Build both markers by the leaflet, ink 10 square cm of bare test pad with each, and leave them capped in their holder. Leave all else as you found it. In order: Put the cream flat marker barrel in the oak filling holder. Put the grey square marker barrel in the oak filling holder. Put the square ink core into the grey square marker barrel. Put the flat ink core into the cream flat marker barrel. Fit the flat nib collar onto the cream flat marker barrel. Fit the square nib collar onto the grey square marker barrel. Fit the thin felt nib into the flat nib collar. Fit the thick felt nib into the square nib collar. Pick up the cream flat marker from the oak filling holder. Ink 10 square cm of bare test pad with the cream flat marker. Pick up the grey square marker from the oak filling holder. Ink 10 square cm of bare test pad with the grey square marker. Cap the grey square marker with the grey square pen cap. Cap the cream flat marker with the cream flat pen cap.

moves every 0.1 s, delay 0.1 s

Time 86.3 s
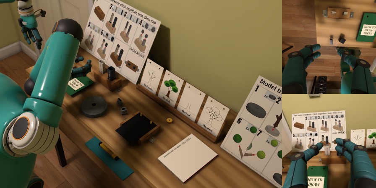C543 R440704523570506572572500430032t500475646i512524647m488524647e441639474 L381705558500600500569500427045t500532645i512470646m488470646e308657558

R508498497496505501500 L507505508500493500500t500498500i500502500m500502500
R517495493490512501500 L513510516500486500500t500497500
R526493488485517503500 L521515524499479501500t500487497i500510498m500510498
R532492484481520505500 L526519530499474501500t500498500i500501500m500501500
R535492479479521507500 L528521532500472501500t500488497i500510498m500510498
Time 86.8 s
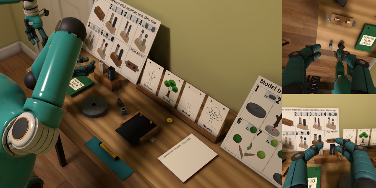C543 R446703520579516559561492421032t500475646i512524647m488524647e446636471 L387709564499600499581500442038t500527645i512473646m488473646e313661562

R534493475478519510500 L527520532500472501500t500503501i500499501m500499501
R533494471477517513500 L528520533500471500500t500503501
R533495468478514516500 L528520533500471500500t500506502
R533496465479511519500 L528520532500472501500
R533497461480510521500e542494454 L528520532501472501500e533512505
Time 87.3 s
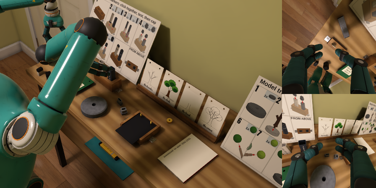C543 R466699503584553514537465414032t500475646i512524647m488524647e469628452 L403721583498600497600502496034t500526645i512475646m488475646e334673569

R532499457483507523500e542498447 L525522529501475500500
R530499455486504525500e542504441 L521523525501479500500
R528500452489502526500e540509434 L515521517500485500500
R527502450492501525500e534514430 L509517510500491500500
R525504448495499525500e528519425 L503511505501495500500
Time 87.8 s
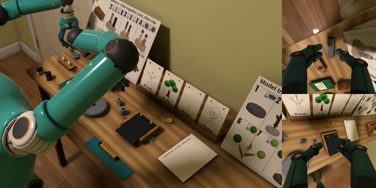C543 R481699481556582491546460421032t500475646i512524647m488524647e487629426 L414732595498600497595503532035t500527645i512475646m488475646e346678570

R522504448498497524500
R520504447501496522500
R519505448503496520500
R516506450505496517500
R513506456505497514500
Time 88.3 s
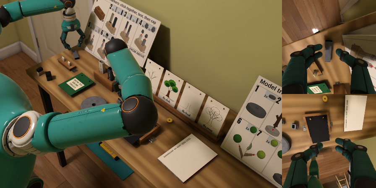C543 R491702453517598492563483425032t500475646i512524647m488524647e495642384 L414734597498600498593503537035t500527645i512475646m488475646e347679570

R509505466504497510500
R506503476503498507500
R503502487502499504500
hold
hold
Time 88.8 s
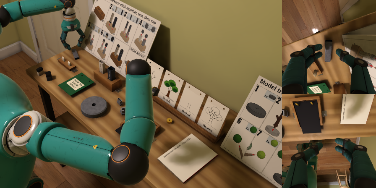C543 R496704437500600501568501427032t500475646i512524647m488524647e490653362 L414734597498600498593503537035t500527645i512475646m488475646e347679570

hold
R500500500
hold
R501500499
hold
hold
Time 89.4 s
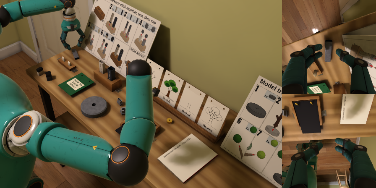C543 R496704437500600500568500427032t500475646i512524647m488524647e490653362 L414734597498600498593503537035t500527645i512475646m488475646e347679570

hold
L499504501500501500500
L499508501
L498511501500501500500
L499512501
L499511501
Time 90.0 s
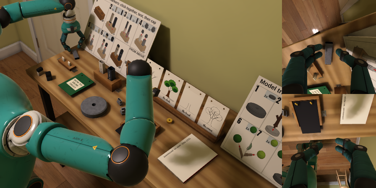C543 R496704437500600500568500427032t500475646i512524647m488524647e490653362 L414738597498600498594503535035t500527645i512475646m488475646e346680570

L500509500
L500506500
L500504500t500496500i500504500m500504500
L500503500t500495500
L500503500499501500500t500495500i500504500m500504500
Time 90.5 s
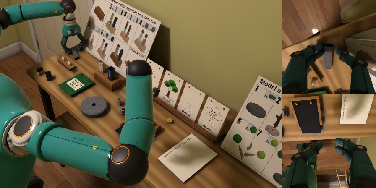C543 R496704437500600500568500427032t500475646i512524647m488524647e490653362 L414741597498600498594502535032t500525645i512476646m488476646e346682570

Lt500495500i500504500m500504500
Lt500495500i500504500m500504500
Lt500495500i500504500m500504500
Lt500495500i500504500m500504500
Lt500495500i500504500m500504500
Lt500499500i500501500m500499500
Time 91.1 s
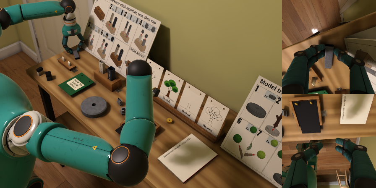C543 R496704436500600500568500427032t500475646i512524647m488524647e490653362 L414741597499600497594502534021t500520646i512483647m488482647e346682570

Lt500488495i500508497m500508497
Lt500477489i500516493m500517493
L498502500t500469483i500523489m500524489
L499496500
L500489499501500501500t500471485
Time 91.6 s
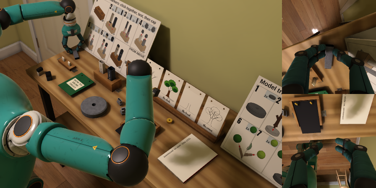C543 R496704437500600500568500427032t500475646i512524647m488524647e490653362 L414741597498600497594503534016t500517644i512484646m488484646e346682570

L503478495504502502500t500472485i500523490
L506470489507504505500
L512464480513507507500
L516463473518510509500
L517466470522512510500
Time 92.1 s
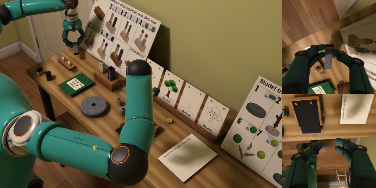C543 R496704437500600500568500427032t500475646i512524647m488524647e490653362 L417727591491599513596505527016t500517644i512484646m488484646e349676570

Re500500501 L518469468524513508500e525475495
Re500500501 L518473468525513505500e522467493
L517475469525513503500e523464490
R500500500 L516478469524513501500e522464488
L515480471523513499500e521465486
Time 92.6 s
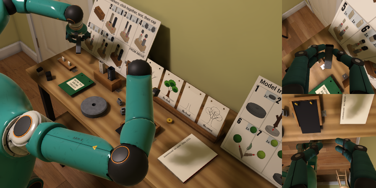C543 R496704437500600500568500427032t500475646i512524647m488524647e490653362 L427711576490581558600508506016t500517644i512484646m488484646e361662567

L515481471523515496500e520464483
L515483471523516495500e522463479
L515485471522516494500e523468478
L515486471521517492500e523473477
L514488472519518492500e522480479
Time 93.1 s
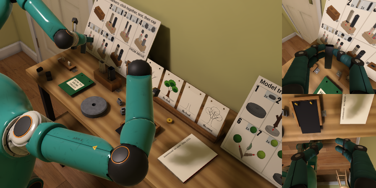C543 R496704437500600500568500427032t500475646i512524647m488524647e490653362 L436701561517549585598501479016t500517644i512484646m488484646e373643557

L514489472518519491500e521489483
L515491472517520490500e521495485
L516494473516521491500e521492481
L517497475514520492500e521494482
L517501480511518493500e517502489
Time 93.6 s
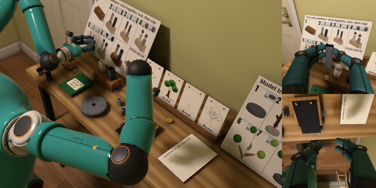C543 R496705437500600500568500427032t500475646i512524647m488524647e490653362 L445695546555515582583498444016t500517644i512484646m488484646e384636547

L516507489507514494500e514508495
L513512496504510496500
L508508499502505498500
L503503500501502500500
hold
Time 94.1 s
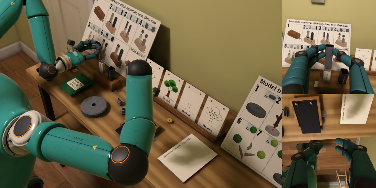C543 R496704437500600500568500427032t500475646i512524647m488524647e490653362 L452698541571503571571498429016t500517644i512484646m488484646e391639543

hold
hold
L500501501
L501502502501500501500
L502504502501500502500
L501505500t500473486i500523489m500524489
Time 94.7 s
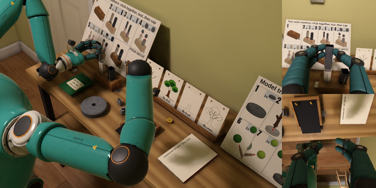C543 R496704437500600500568500427032t500475646i512524647m488524647e490653362 L452698541571503570570500429016t500517644i512484646m488484646e391639544

L500506500
L500506500
L500506500e505502497
L501505500e506500494
L502504501e505501495
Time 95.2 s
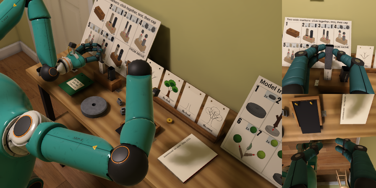C543 R496704437500600500568500427032t500475646i512524647m488524647e490653362 L452702541571503570570500429016t500517644i512484646m488484646e393641543

L502504503e503500497
L502504503e503500497
L501505501e504501497
L500506500e504502498
L499506499e505504497
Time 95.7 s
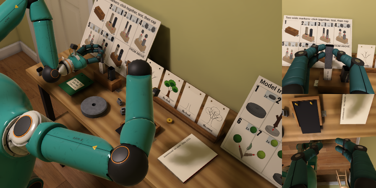C543 R496704437500600500568500427032t500475646i512524647m488524647e490653362 L453704542571503570570500429016t500517644i512484646m488484646e395641541

L500505499e505504497
L500505500e504503498
L500506500e504504498
L500506500e504503498
L500506500e505503497
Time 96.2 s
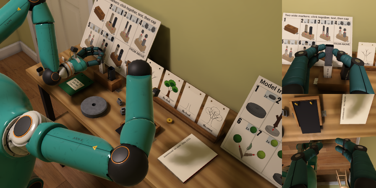C543 R496704437500600500568500427032t500475646i512524647m488524647e490653362 L453708542571503570570500429016t500517644i512484646m488484646e398643540

L500505500e504503498
L500506500e504504498
L500506500e504504498
L500506500e504504498
L500505500e504504498
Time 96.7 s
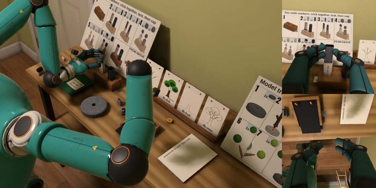C543 R496704437500600500568500427032t500475646i512524647m488524647e490653362 L453710542571503570570500429016t500517644i512484646m488484646e400644539

L500506500e504504498
L500506500e504504498
L500505500e503503498
hold
hold
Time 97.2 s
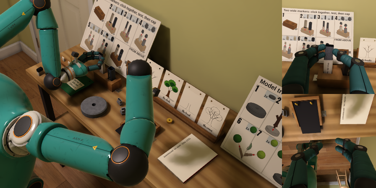C543 R496704437500600500568500427032t500475646i512524647m488524647e490653362 L453713542571503570570500429016t500517644i512484646m488484646e402646538

hold
Lt500486494i500512495m500513495
Lt500499500i500501500m500501500
Lt500501500i500499500m500499500
Lt500501500i500498500m500498500
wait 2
